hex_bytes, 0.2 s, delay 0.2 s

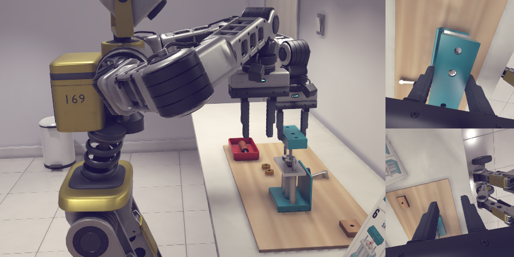R 121 289 924, 0 100 0, -100 0 -5, 36. L 242 383 1185, 0 100 0, -100 0 -5, 48. Base. Camera 581, -1 29 96, 100 3 0

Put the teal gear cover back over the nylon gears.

800800800800800800AC18028008D0800800800A8D800800800
